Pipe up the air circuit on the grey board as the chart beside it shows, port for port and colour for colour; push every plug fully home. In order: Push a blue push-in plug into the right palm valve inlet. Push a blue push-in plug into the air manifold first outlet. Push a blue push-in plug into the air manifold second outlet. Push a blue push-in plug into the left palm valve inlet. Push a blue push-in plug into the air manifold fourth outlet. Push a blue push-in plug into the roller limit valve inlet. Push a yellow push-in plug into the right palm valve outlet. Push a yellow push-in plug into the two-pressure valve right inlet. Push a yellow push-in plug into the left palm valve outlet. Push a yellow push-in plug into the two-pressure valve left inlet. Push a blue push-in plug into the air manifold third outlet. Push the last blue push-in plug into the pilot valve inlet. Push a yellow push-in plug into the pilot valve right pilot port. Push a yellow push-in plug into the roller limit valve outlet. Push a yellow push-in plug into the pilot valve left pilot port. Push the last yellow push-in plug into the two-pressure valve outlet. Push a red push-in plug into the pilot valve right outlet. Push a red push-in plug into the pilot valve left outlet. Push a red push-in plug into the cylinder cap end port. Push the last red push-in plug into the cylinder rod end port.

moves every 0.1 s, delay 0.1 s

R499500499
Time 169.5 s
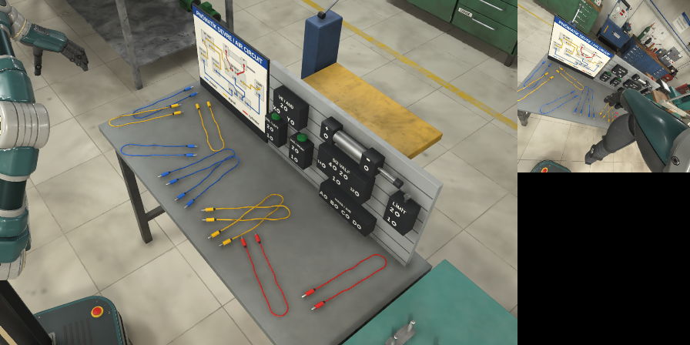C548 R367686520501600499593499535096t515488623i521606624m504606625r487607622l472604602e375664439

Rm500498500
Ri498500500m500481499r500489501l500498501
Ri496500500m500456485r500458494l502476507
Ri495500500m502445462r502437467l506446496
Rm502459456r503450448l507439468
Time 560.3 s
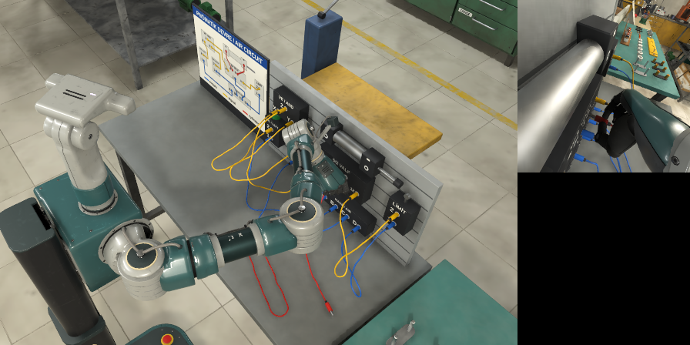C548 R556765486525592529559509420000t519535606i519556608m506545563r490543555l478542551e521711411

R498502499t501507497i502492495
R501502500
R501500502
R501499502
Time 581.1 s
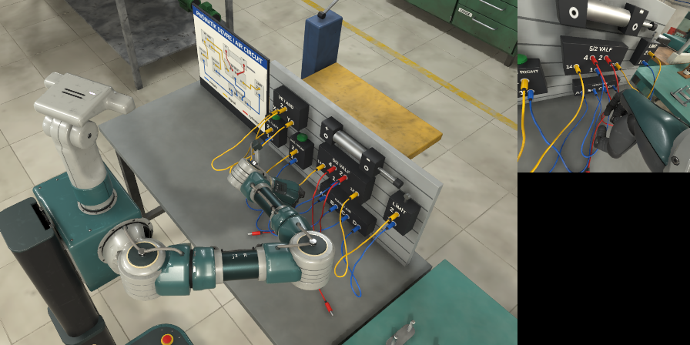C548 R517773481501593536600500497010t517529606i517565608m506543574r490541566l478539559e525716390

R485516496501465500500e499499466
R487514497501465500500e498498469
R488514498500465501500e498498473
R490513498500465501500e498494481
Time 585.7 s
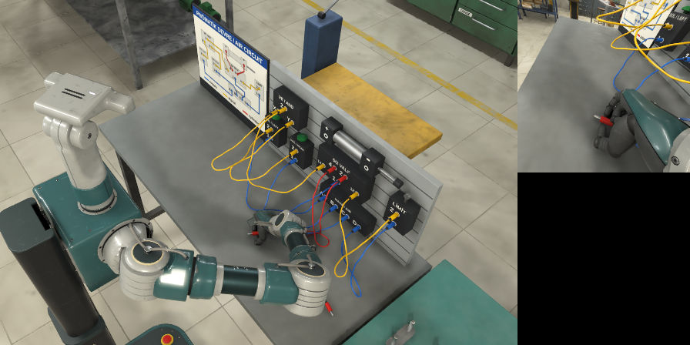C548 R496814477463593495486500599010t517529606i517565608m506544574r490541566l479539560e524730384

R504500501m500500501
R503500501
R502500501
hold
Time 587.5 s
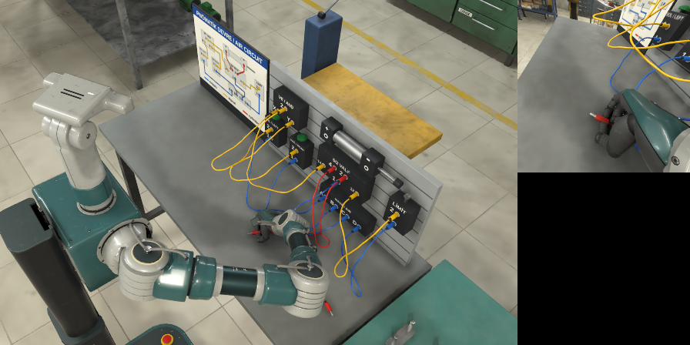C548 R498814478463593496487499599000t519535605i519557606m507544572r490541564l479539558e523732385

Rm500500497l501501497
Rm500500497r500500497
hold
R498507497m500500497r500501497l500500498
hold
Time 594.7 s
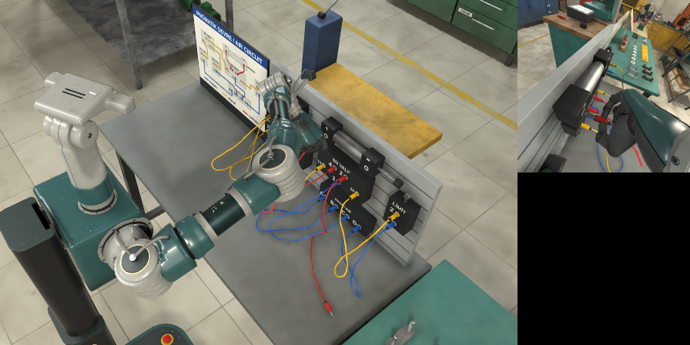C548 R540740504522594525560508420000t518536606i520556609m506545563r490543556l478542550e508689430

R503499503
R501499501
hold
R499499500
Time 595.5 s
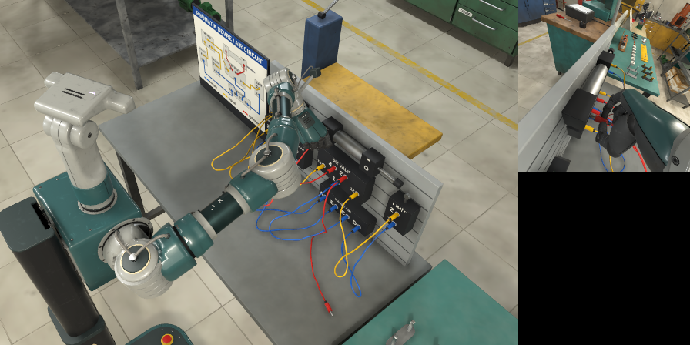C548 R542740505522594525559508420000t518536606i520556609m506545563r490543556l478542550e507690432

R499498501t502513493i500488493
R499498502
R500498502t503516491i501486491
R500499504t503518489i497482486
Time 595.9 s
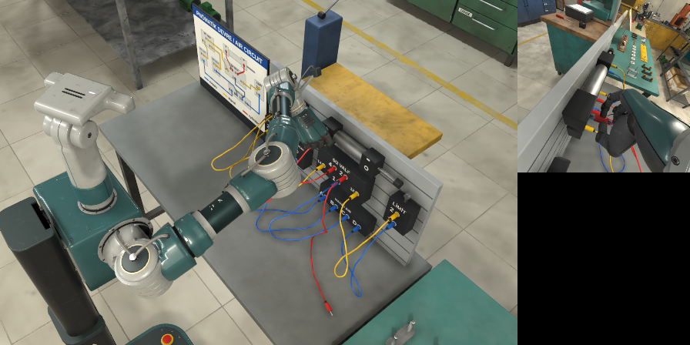C548 R542739505522594525558508419000t518536607i525557610m506545563r490543556l478542550e507690432

R499499505500500499500t505520487i498480484
R500499503500502499500t507522485i503478484
R502499503500503500500t507524483i505477482
R504500504500503500500
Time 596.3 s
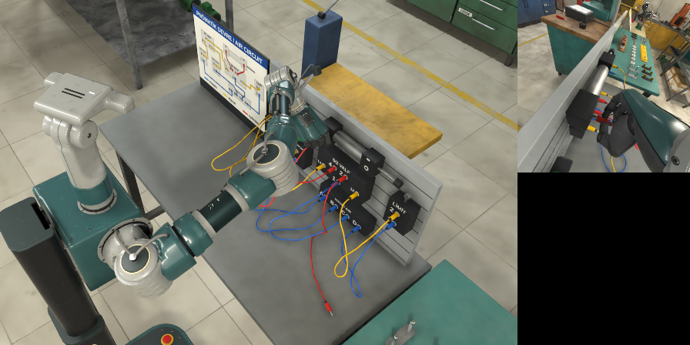C548 R542739507523594525557508418000t516537606i518556609m506545563r490543556l478542550e505691435

R505500505500504500500
R505499506501504499500
R507500507
R509500507t506523483
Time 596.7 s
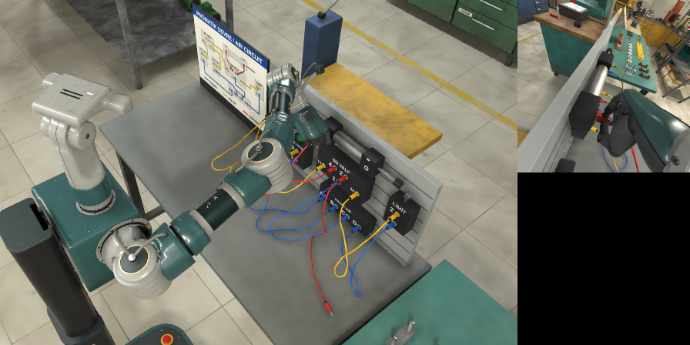C548 R543739508523594524553508416000t515537606i518557609m506545563r490543556l478542550e503692438

R509500507500500500500
R507501506e496507507
hold
hold
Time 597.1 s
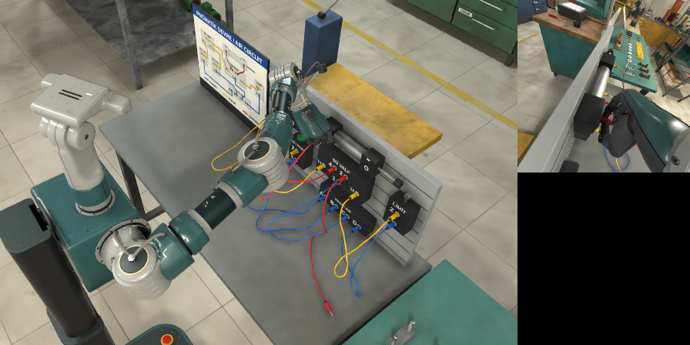C548 R545739509524594523553508416000t514538606i518557609m506545563r490543556l478542550e502694440

hold
hold
hold
hold
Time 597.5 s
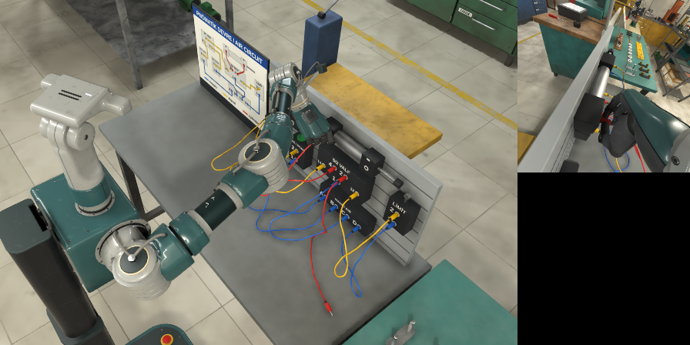C548 R545739509524594524553508416000t514538606i518557609m506545563r490543556l478542550e502694440

hold
hold
hold
hold
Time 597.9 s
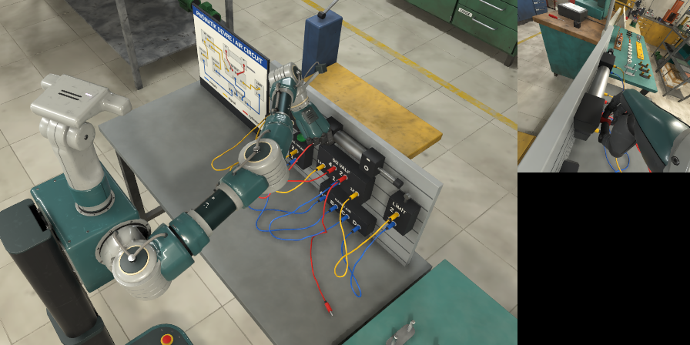C548 R545739509524594524553508416000t514538606i518557609m506545563r490543556l478542550e502694440

hold
hold
hold
hold
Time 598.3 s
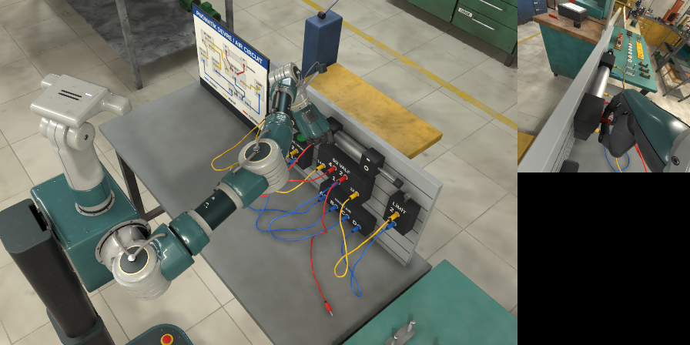C548 R545739509524594524553508416000t514538606i518557609m506545563r490543556l478542550e502694440

hold
hold
R502500503t505518489i504481487
R499499501t502506497i502493497
R499499500t500499500i500500501
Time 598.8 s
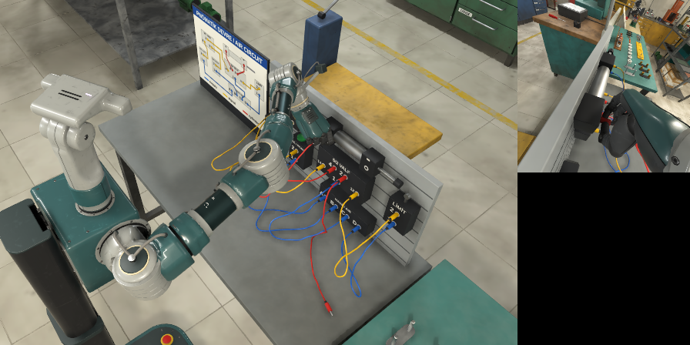C548 R545739509524594524553508416000t514538606i518557609m506545563r490543556l478542550e502694439

Rt500498500i499501500
R497499500t500498500i499502500
R495497499t501498500i500502499
R493494496t501494501i500506499m500499502r500499501l500499501
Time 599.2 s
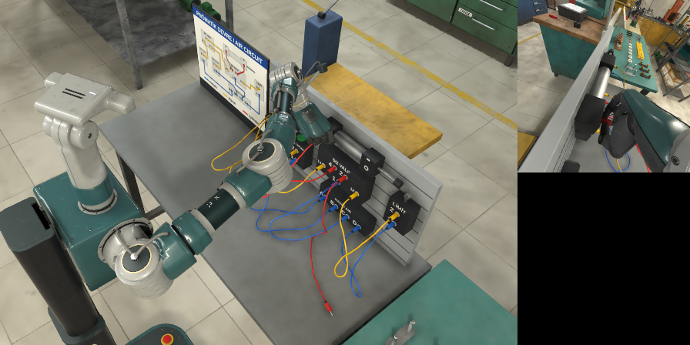C548 R545739509524594524553508416002t514536606i518559610m506545563r490543556l478542550e503693438

R491491493t502494500i499507498m500499505r500499502l501498503
R487488489t502495501i499505499m500498507r500498506l501498506
R484485485t502498500i499501499m500499507r500499504l501499503
R479484481500497500500t502499500i500499500m500500506l501498503e511485479
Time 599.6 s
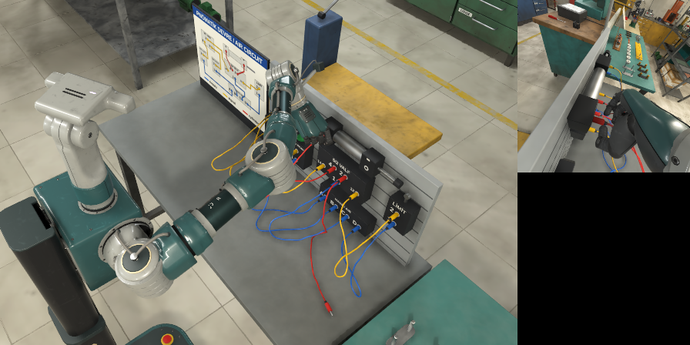C548 R542736506524594524553508416010t515530606i517566608m507544568r490541559l478540554e505691435

R476486476500494500500r500498503l501498503e512478471
R476491471500488500500
R477497467499482500500m500500501r500499503
R479505464499476499500l500501501
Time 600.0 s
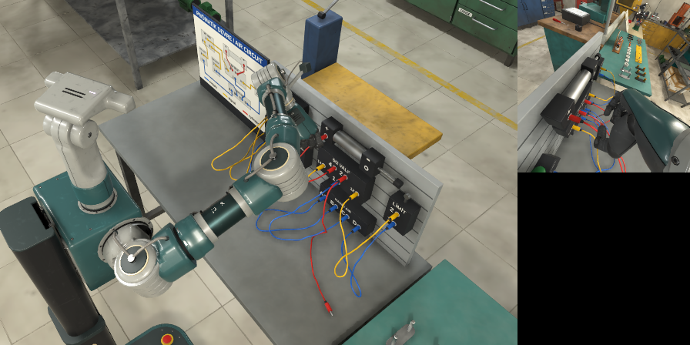C548 R533730497522594526561508421011t517529606i517565608m507544573r490539563l479538558e511683423

R481510462499471498500
R482513461499467496500r500501501l500501501
R482514461500466494500r500501501
R481515461501466493500r500501501
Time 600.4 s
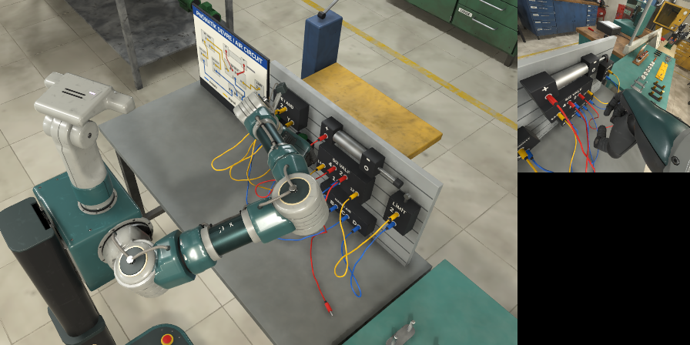C548 R525734481514593533587504451010t517529606i517565608m507543574r490540565l479539559e519683400

R481515461501467492500r500500501
R482516461503467491500e500519426
R483516462504466491500e492525419
R486515464505466491500e483533411
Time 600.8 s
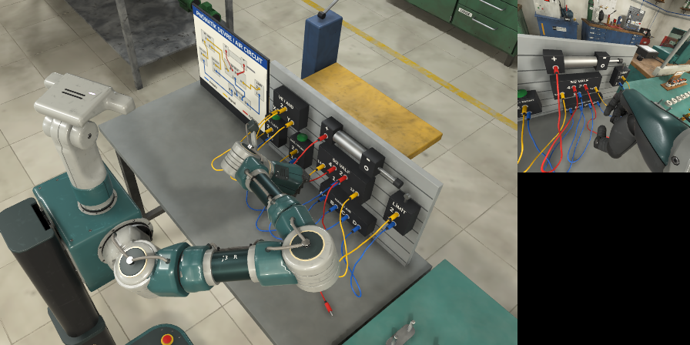C548 R518740465508591541600493498010t517529606i517565608m507543574r490540566l479539559e522689371

R491516467506466493500e470539408
R495517471506465495500e458537413
R499516474506466496500e453532427
R502512481505471498500
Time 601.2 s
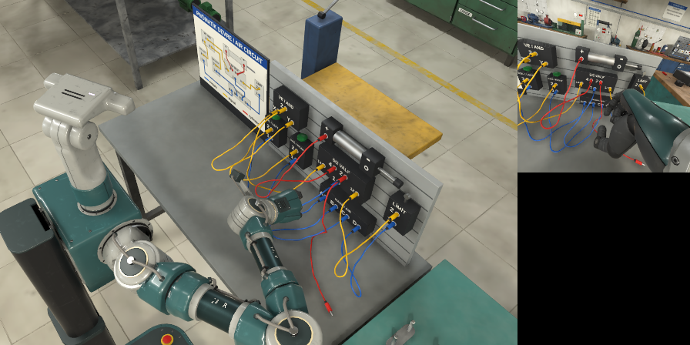C548 R513747451495587548587480545010t517529606i517565608m507543574r490540566l479539559e511703336

R503510487503477500500
R504509490502481501500
R503507492502484500500
R502502495502491500500
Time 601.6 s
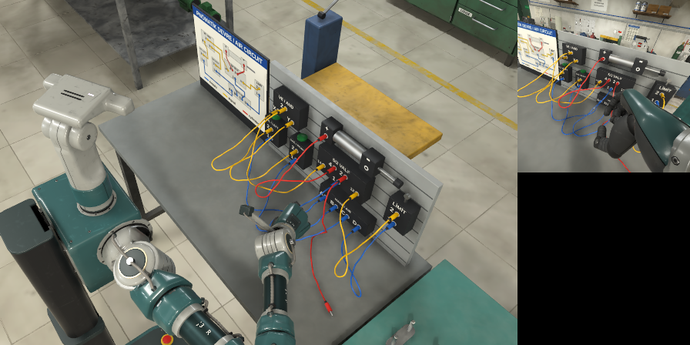C548 R514751444479585548566476571010t517529606i517565608m507543574r490540566l479539559e500710322

hold
hold
hold
R498500501
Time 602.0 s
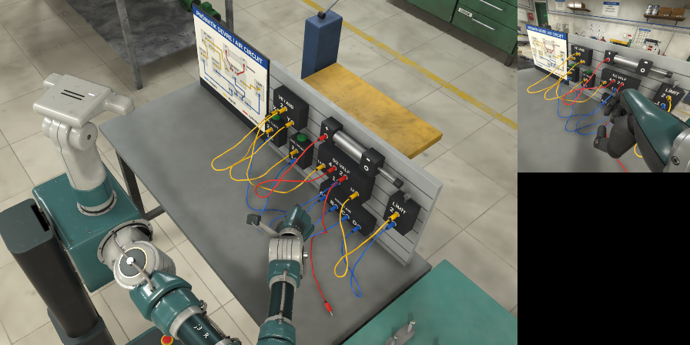C548 R515752443475584548560474576010t517529606i517565608m507543574r490540566l479539559e498711320

hold
R499503497499494500500
R500507493499486500500
R501508491500483500500
R501507491500481500500
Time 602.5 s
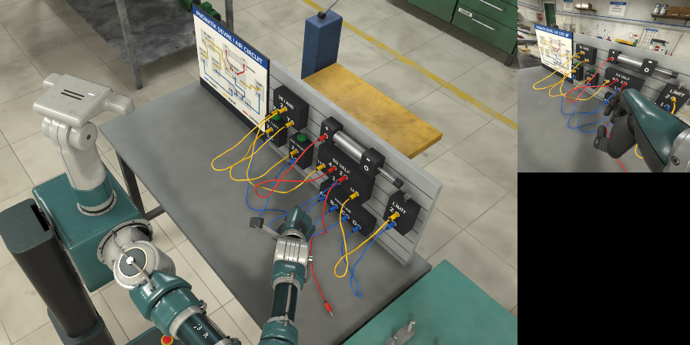C548 R515754441470585544550475583010t517529606i517565608m507543574r490540566l479539559e498711320

R501508489498476500500
R502510487496471500500
R504512485495467500500
R504512484494465499500
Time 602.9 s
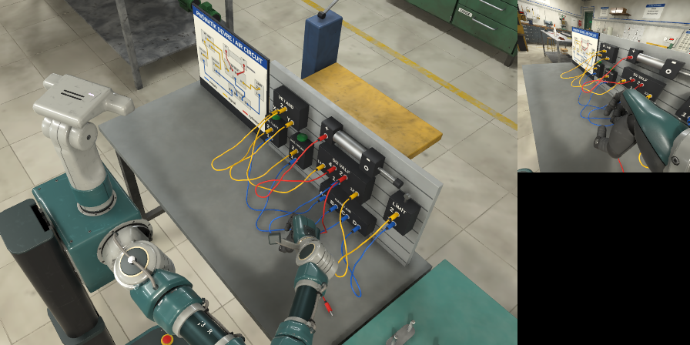C548 R516758436459586530524478595010t517529606i517565608m507543574r490540566l479539559e502710324

R503512483493464498500e526491534
R502513483492463496500e525490536
R504513485492463495500e523491537
R507514486493464494500e522494540
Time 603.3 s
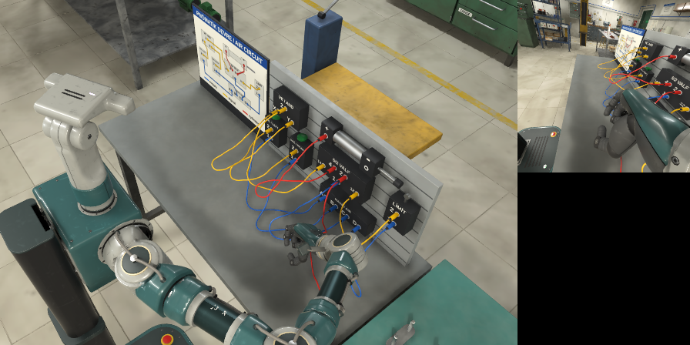C548 R518763428454589499473487596010t517529606i517565608m507543574r490540566l479539559e512706337

R511514489494464494500e520495542
R514515492495464494500e519496546
R518515495497464495500
R521514497498464497500
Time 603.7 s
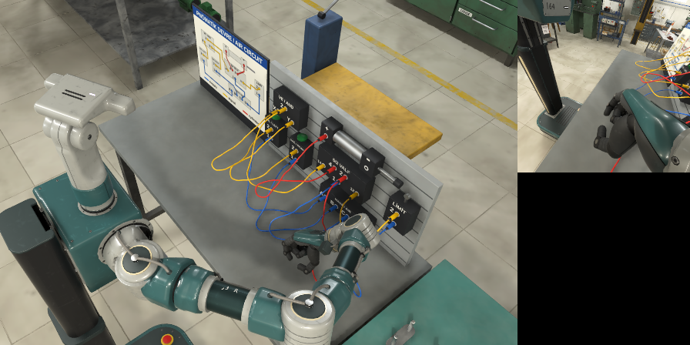C548 R523770422470591471429498570010t517529606i517565608m507543574r490540566l479539559e521704354

R523514498498464499500
R524514499499465500500
R523515498499465500500e505506541
R523515497499465500500e503504539
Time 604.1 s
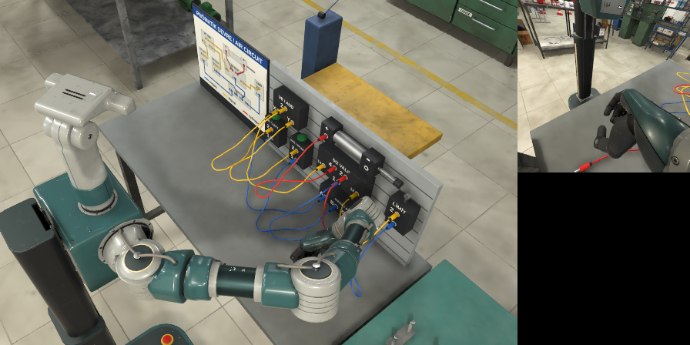C548 R534776420490591460403501526010t517529606i517565608m507543574r490540566l479539559e525706372

R522515497498466500500
R521517497498469499500
R517523497499474499500
R513528497499480499500
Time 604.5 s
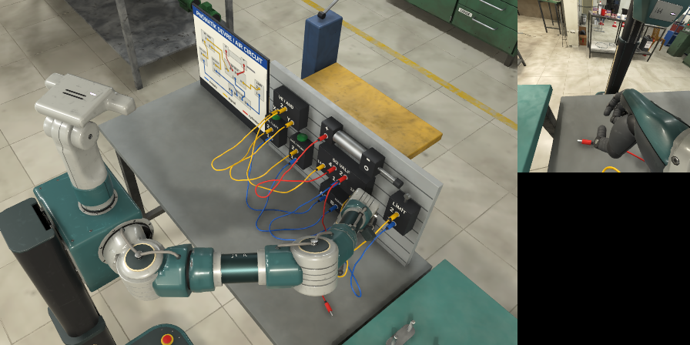C548 R544783419509590458402500479010t517529606i517565608m507543574r490540566l479539559e526709386

R508534498500487499500e499517517
R504538499500493499500e498521516
R500537499e497521513
R499533499500499500500
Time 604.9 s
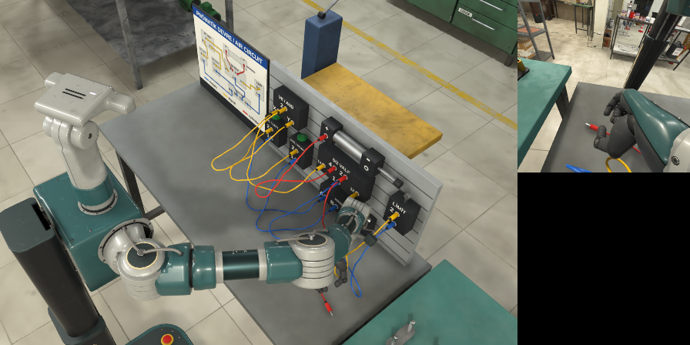C548 R549799418518590460409500458010t517529606i517565608m507543574r490540566l479539559e525718393

R499524499
R498515500
R498507500
hold
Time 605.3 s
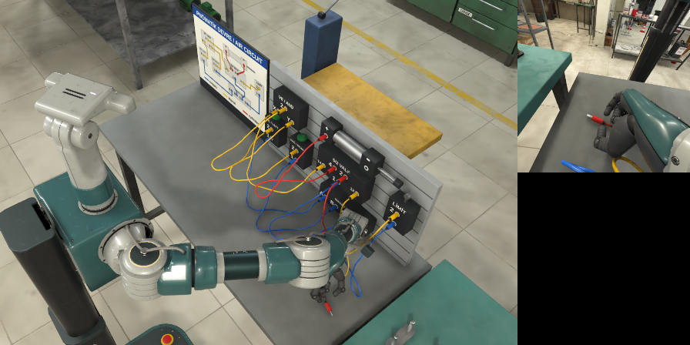C548 R550808418518590460409500458010t517529606i517565608m507543574r490540566l479539559e524723396

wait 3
R499499500
R499499499
R498500499
R498501497500502499500
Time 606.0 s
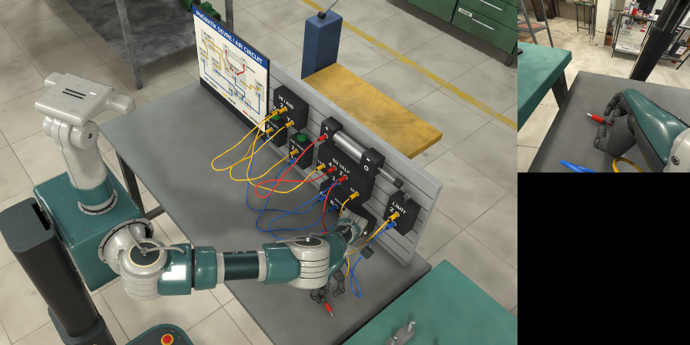C548 R550808418518590460409500458010t517529606i517565608m507543574r490540566l479539559e524723396

R498502496
R498502495500503500500
R497502496
R497502496500503500500
